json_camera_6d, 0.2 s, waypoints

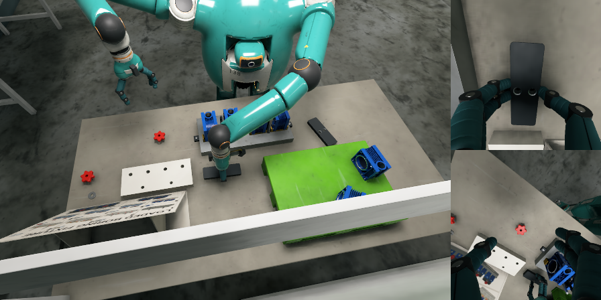R -301 -205 816, 1 50 87, 67 -64 36, 95, tips 0 -57 145, 12 56 147, -12 56 147. L -13 79 877, 1 50 87, 13 86 -50, 39, tips 0 27 145, 12 -29 146, -12 -29 146. Base. Camera 822, -1 -50 -87
{"right": {"position": [-0.301, -0.205, 0.816], "rotation": [-0.740, -0.578, 0.344, 0.673, -0.644, 0.364], "gripper": 0.095, "thumb": [0.000, -0.057, 0.145], "index": [0.012, 0.056, 0.147], "middle": [-0.012, 0.056, 0.147]}, "left": {"position": [-0.013, 0.079, 0.877], "rotation": [0.991, -0.119, 0.055, 0.131, 0.857, -0.498], "gripper": 0.039, "thumb": [0.000, 0.027, 0.145], "index": [0.012, -0.029, 0.146], "middle": [-0.012, -0.029, 0.146]}, "base": [0.000, 0.000, 0.000]}

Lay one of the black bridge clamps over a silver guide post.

{"right": {"position": [-0.301, -0.206, 0.816], "rotation": [-0.740, -0.578, 0.345, 0.673, -0.643, 0.365], "gripper": 0.096, "thumb": [0.000, -0.057, 0.145], "index": [0.012, 0.057, 0.147], "middle": [-0.012, 0.057, 0.147]}, "left": {"position": [-0.014, 0.044, 0.845], "rotation": [0.991, -0.119, 0.058, 0.132, 0.855, -0.501], "gripper": 0.025, "thumb": [0.000, -0.006, 0.130], "index": [0.012, -0.002, 0.137], "middle": [-0.012, -0.003, 0.137]}, "base": [0.000, 0.000, 0.000]}
